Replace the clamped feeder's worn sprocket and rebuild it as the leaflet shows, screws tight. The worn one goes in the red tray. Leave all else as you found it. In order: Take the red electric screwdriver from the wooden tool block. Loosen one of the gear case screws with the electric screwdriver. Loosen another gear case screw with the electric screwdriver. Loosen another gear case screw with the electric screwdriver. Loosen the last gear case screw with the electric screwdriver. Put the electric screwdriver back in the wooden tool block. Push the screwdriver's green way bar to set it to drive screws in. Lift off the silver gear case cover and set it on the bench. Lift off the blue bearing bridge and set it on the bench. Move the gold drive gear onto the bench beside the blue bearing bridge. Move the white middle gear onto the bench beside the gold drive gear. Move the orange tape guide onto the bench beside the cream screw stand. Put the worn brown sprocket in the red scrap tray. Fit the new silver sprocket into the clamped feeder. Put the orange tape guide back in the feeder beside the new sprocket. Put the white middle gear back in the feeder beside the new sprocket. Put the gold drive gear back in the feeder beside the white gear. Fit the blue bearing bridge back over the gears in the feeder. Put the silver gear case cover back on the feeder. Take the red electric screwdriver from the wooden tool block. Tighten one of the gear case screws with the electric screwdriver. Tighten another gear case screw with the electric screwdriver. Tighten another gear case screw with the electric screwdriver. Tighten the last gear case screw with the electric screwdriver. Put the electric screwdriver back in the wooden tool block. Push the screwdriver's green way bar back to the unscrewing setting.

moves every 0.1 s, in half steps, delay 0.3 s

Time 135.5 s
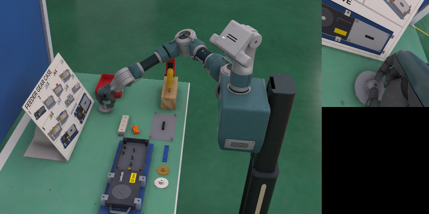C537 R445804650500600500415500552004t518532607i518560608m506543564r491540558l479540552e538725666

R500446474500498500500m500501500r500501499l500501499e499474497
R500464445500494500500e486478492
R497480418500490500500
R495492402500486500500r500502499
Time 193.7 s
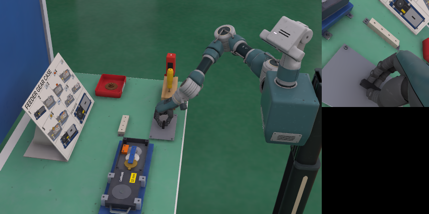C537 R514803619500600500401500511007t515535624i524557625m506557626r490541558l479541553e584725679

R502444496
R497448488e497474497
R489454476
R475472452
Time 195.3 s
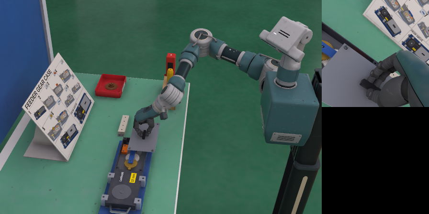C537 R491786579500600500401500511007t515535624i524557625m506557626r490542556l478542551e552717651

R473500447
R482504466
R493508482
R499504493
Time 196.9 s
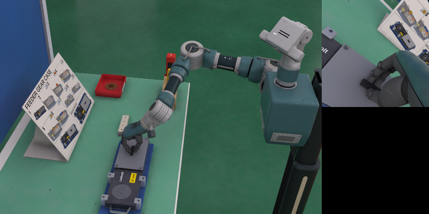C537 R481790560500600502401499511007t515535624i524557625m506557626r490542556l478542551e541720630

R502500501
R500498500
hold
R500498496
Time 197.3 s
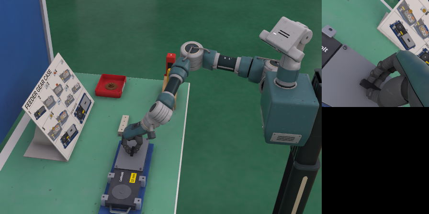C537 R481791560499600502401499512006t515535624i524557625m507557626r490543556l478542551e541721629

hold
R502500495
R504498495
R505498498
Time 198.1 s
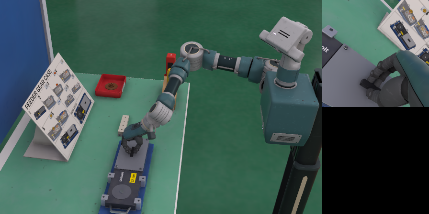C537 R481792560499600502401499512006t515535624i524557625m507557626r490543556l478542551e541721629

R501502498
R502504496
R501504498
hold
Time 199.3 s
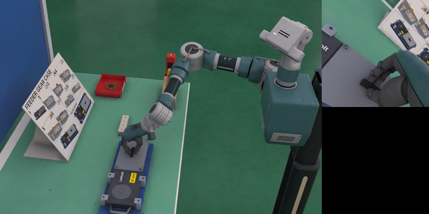C537 R481793560499600502401499512007t515535624i524557625m506557626r490543556l478542551e541722629

R501502498t500497500i500503500m500503500
Rt500493500i500506500m500507500r500499502l500500502
Rt500493500m500506499r500498506l500499503
Rt500493500r500499505l501497504
Rt500494500r500499503l501498505
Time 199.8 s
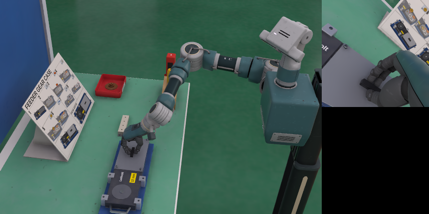C537 R481793560499600502401499512012t515533624i524560625m506560626r490543556l478542551e541722629

R503500497r500500502l500500503
Rr500500502l500500503
Rt500500501i499499500m500499500r500499504l500500503
Rt500507499i499496499m500497499r500499502l501500501
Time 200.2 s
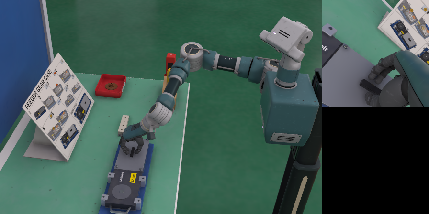C537 R481793561499600502401499512023t515527624i524565625m506566625r490541561l479539556e541722629

Rt501514497i499493498m500494498r500500499l501501498
R501494498t501512497i499495498l501500498
R501482498t500502500i500501500m499500500r500500499l500500499
R501472498t499493502i501506502m500505502r500500502l500500502
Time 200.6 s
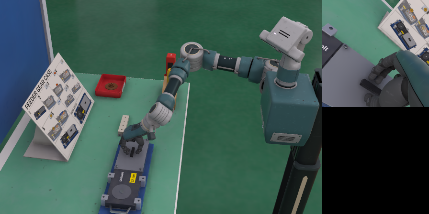C537 R481793560499600502401499512023t515526624i523564625m506565625r490540565l478539559e541722629

R503468499t499491502i501507502m500507502l500500502
R503474497r500500502
R502480496i500502500m500502500
R502488496r500500501
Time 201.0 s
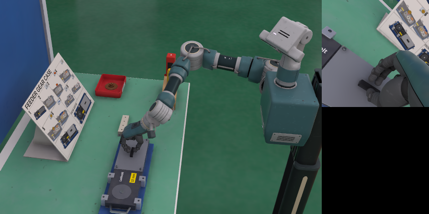C537 R481790560499600502401499512014t515533623i523562625m506563624r490540564l479540558e541720630

hold
hold
hold
Rt500499500i500502500m500501500
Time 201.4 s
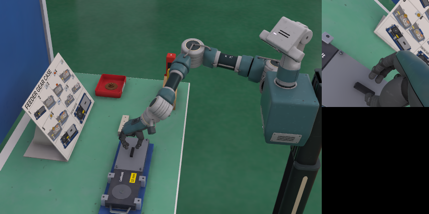C537 R481785560499600502401499512026t515526624i524567626m506567625r490540565l479539559e541718630

Rt500491502i500512502m500506501r500500503l500499501
Rt500478502i499523502m499519502r499501525l502496513
Rt500468499i498532499m499526502r497526550l499509538
Rt501471497i497524498m498529500r497553551l495542547
Ri498515497m498520499r498563528l491562530
Ri499506498m499513498r500537507l494551506
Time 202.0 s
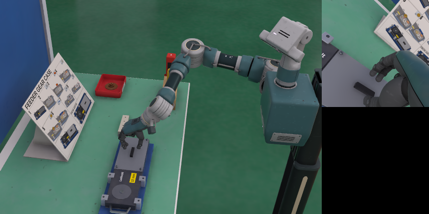C537 R481785560499600502401499512045t514517626i524579628m506574626r490539573l479537563e541718630

Rr501517498l499526494
Rr500508499l501510496
R507494509t500505501i500492501m500495499r500497499l501490504
R513484530503500499500t500510501i500486501m500489499r500489500l500493503
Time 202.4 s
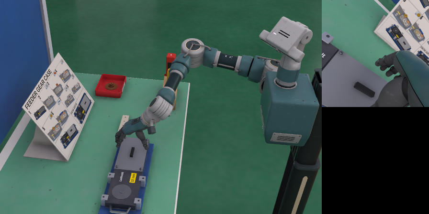C537 R481785560499600502401499512096t515489623i521605625m504604626r487599623l472593608e541718630

R520472554507502499500t500514501i500486501m500489500l500491504
R526462575510506498500t499513500i500488500m500488500r500489500l499497501
R529456584510506498500t499510500i500495500m500489500r500496500l499498500
R531454588511506496500t500505500i500496500m500495500r500496500
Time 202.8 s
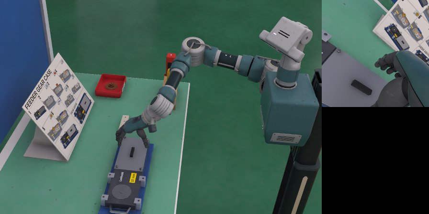C537 R482784563500600503401499512091t516493624i521597625m504601625r488598622l473590609e542716633

R531454590512506497500t500501500i501500500r500497500
R531454590512504497500t500506500i500496500m500499500
R531456588511504496500t500501500i500499500m500498500r500499500
R532458591511506496500t500506500i499497500r500499500e553474554
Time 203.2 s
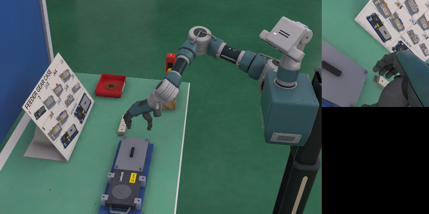C537 R488775582501599510401500516065t515507624i521587625m504588625r488589622l472587609e550710646

R532458591512506497500t500498500i500501500m500498500
R532460591512506497500
R532464592512506497500t500497500
R533468595512506497500
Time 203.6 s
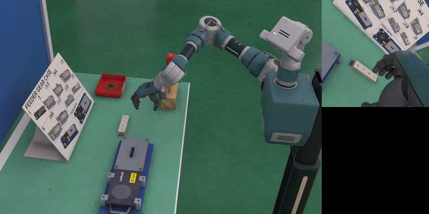C537 R495766602504598518402501520061t515510624i521584625m504587625r488587622l472588609e561704659

R533470595512506497500
R533474595512506497500
R533476595512506497500
R535478596512506497500
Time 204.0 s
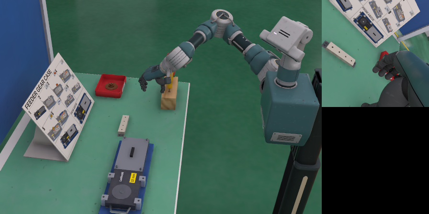C537 R502758624507596526403501524062t515508625i521585625m504585625r488586622l472588609e574702670

R535480596512506497500e565512531
R535484596512506497500e564516528
R534484598512506497500e561522525
R534484598512506497500
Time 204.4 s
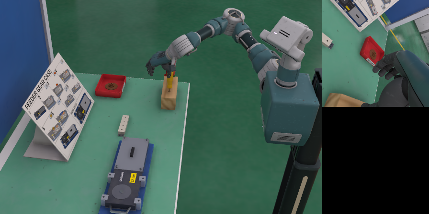C537 R509752645511593534404501528062t515508625i521585625m504585625r488586622l472588609e589705679

R531484590512506497500
R527486577512506497500
R522490560
R515492539504502500500
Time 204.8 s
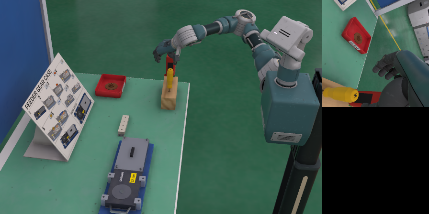C537 R517749668515590541405501533062t515508625i521585625m504585625r488586622l472588609e603709684

R510494522504502500500
hold
hold
hold
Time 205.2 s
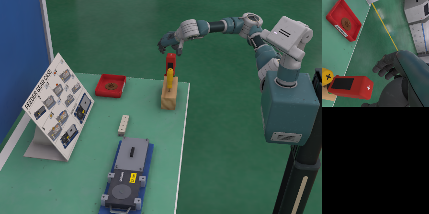C537 R521747682517587546406500535062t515508625i521585625m504585625r488586622l472588609e610713686

hold
hold
R503498497
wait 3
R494514493502494496500
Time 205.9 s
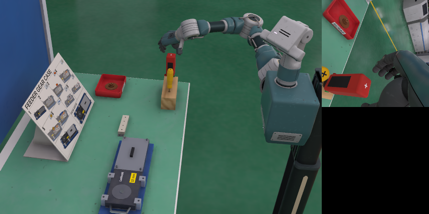C537 R522747683518587547407500536062t515508625i521585625m504585625r488586622l472588609e611713687

R488530493501490494500
R492548494
R500558496
R505556498
R505546498
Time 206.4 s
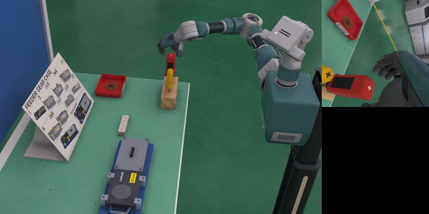C537 R520750682518586548405502532062t515508625i521585625m504585625r488586622l472588609e609713686

R503532497500498500500
R502522496
R501510498
hold
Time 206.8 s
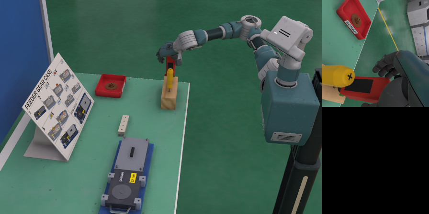C537 R520762682518586548405503532062t515508625i521585625m504585625r488586622l472588609e610716687

hold
Rt500502500i500497500m500497500r500498500l500496500
Rt500505500i500495500m500495500r500495500l500494500
Rm500495500l500494500
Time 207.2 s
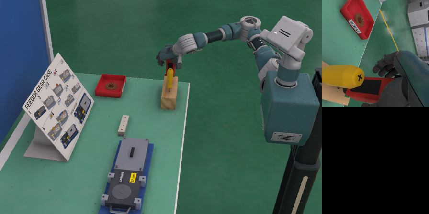C537 R520765682518586548405503531062t515508625i521585625m504585625r488586622l472588609e610717687

Rt500504500i500495500m500495500r500495500l500495500
Rt500504500i500495500m500495500r500495500l500494500
Rt500504500i500495500m500495500r500495500l500494500
Rt500504500i500495500m500495500r500495500l500494500
Rt500504500i500495500m500495500r500495500l500494500
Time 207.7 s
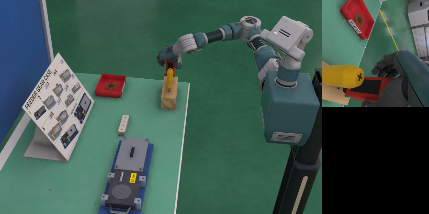C537 R520765682518586548405503531052t515513625i521580625m504580625r488581622l472581609e610717687

Rt500499500i500495500m500495500r500494500l500495500
Ri500495500m500495500r500494500l500495500
Ri500494500m499500500r500500499l501500500
Ri500494500m500501500
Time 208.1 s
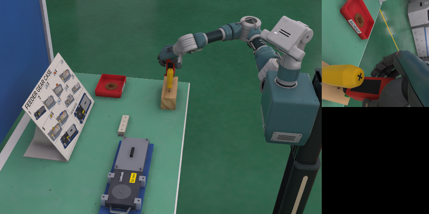C537 R520765682518586548405503531042t515516625i521574626m504574625r488575622l472573609e610717687

R503498497i500494500m500502500
Rt501514498i500494498m500496499r500499500l500499500
Rt502527494i499489496m500492498r500498500l500499500
Rt503537490i499484494m500490497r500497500
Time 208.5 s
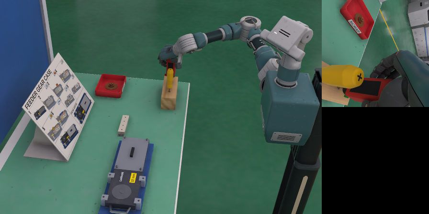C537 R520765682518586548405503531041t515513625i521568626m504572625r488572621l473571609e610717687

Rt502534491i499482494r500496499l500498500
Ri500479493m501489497
hold
Rl501498500
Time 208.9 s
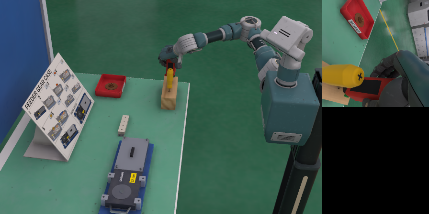C537 R520765682518586548405503531037t516517624i521568626m504570625r488572621l472571609e610717687

hold
R502496496
R502480496
R501460498
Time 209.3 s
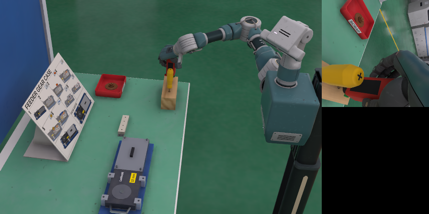C537 R520765682518586548405503531037t516517624i522568625m504569625r488571621l473569609e610717687

R499446497e501482498
R500438496t501534490
R500430496
R498424495
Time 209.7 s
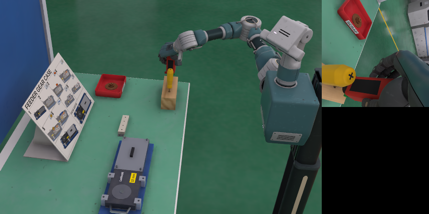C537 R520760683518586547405503531037t516517624i522567625m505569625r488571621l473569609e610716687

R497414488
R496406479502498501500
R496400465502496501500
R493400456500496500500
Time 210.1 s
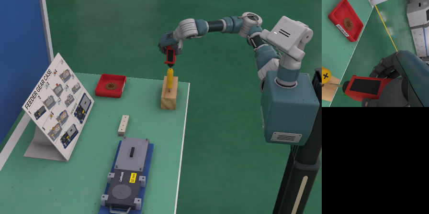C537 R520745682518586547405503531036t517517624i522568625m505569625r488571621l473569609e609712686

R491400450500496500500e469448480
R489400450500494500500e469444476
R490402443500494500500t499534490l501498500e466446472
R489410436500494500500e464446467
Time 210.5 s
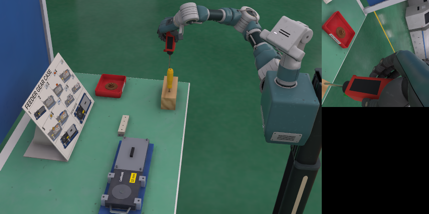C537 R518724675517586548404503528036t517517624i522568625m505569625r488571621l473569609e604704684

R483422423502494501500
R482434411502492501500
R479448403500488500500
R479462399499486502500
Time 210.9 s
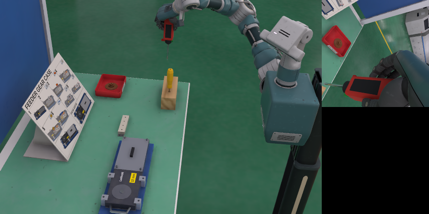C537 R514704662514586548403503524036t516517624i522567625m505569625r488571621l473569609e596692677

R478476395499486502500
R479486393499486502500
R477494392500486500500e459470449
R477500392502486501500
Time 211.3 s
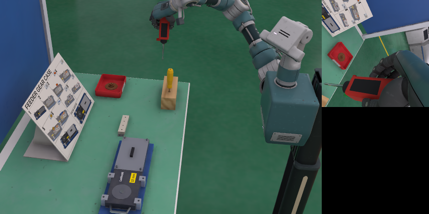C537 R509694642509586550401502515036t516517624i522567625m505569625r488571621l473569609e586682667

R477508392501486503500
R478518395499486502500
R479530399499486502500
R479542403499488502500
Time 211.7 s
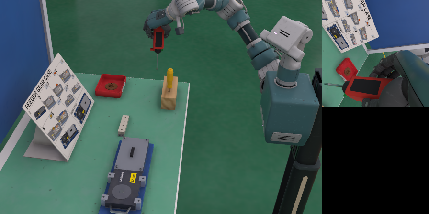C537 R503694618504586551400501505036t516517624i522567625m505569625r488571621l473569609e577675656

R482556411500490500500
R482570420500492500500
R486582433499494502500
R490588443499494502500
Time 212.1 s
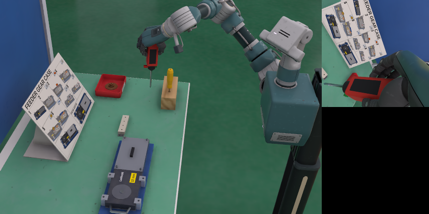C537 R498702597498586550400501495036t516517624i522567625m505569625r488571621l473569609e567674645

R491594450500494500500e467528475
R492594453500494500500
R493590456
R494584463500496500500
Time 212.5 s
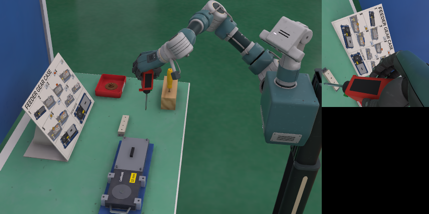C537 R494721583495586550400500490036t516517624i522567625m505569625r488571621l473569609e558679637

R496570474500496500500
R500552485
R501534492t498534490r501497500l502498499
R502522495
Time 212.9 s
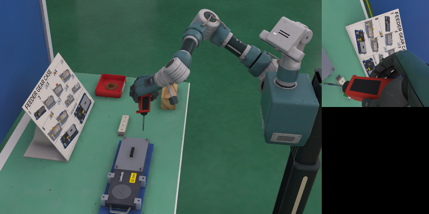C537 R492741575494586550401501487036t516517624i522567625m505569625r488571621l473569609e551686631

R502510496
Rl501499500
hold
hold
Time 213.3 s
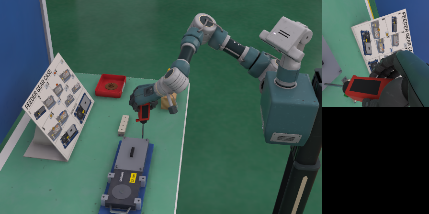C537 R492748574494587550401500487036t516517624i522567625m505569625r488571621l474569609e549690630

R511500505
R518502514501500498500
R519502517
R517504512501500498500
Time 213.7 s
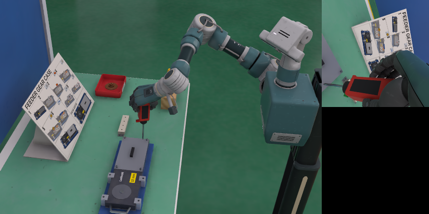C537 R492748574493587550401500486036t515517624i522567625m505569625r488571622l473570609e548690630

R509504504501500498500
R504504500
hold
hold
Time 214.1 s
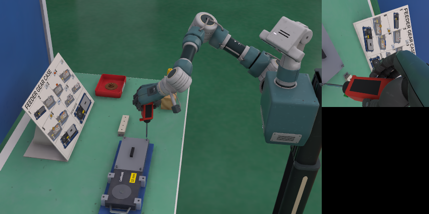C537 R495750578495587550401502486036t515517624i522567625m505569625r488571622l473570609e550690634

Rt500534490r500496499l501499500
hold
R502498496
R502502496
R502506496
R503508497
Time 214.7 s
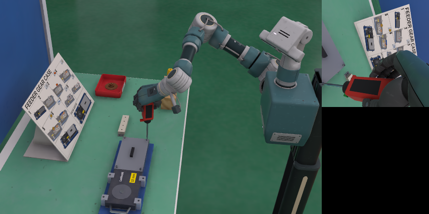C537 R495750578495587550401502486036t515517624i522567625m505569625r488571621l473570609e550690634

R503508497
R503510497
R501512498
hold
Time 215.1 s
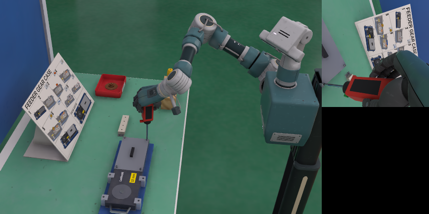C537 R495752578495587550401502486036t515517624i522567625m505569625r488571621l473570609e550691634

Rt502534491i498481494
hold
hold
hold
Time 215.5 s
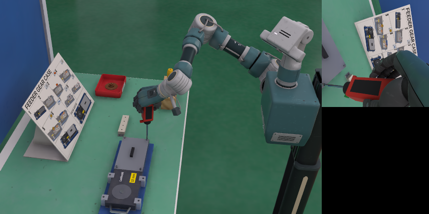C537 R495752577494586550401501486036t514516624i522567625m504569625r488571621l473570609e549691633

R504510500t503535490
hold
hold
R502510501
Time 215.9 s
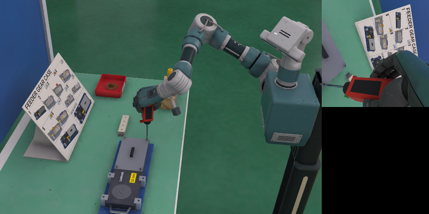C537 R495752577494586550401501486037t514516624i521567625m504569625r488571621l473570609e549692633

hold
Rt504535490l500499500
hold
hold
